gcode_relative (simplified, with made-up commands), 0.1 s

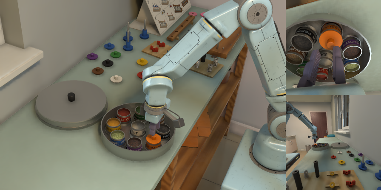R 429 228 84, 0 0 -100, 0 100 0, 26. Camera 77 1107 920, 33 -73 -59, -89 -44 5

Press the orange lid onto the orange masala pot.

G91 G1 X10.0 Y-16.5 Z6.6
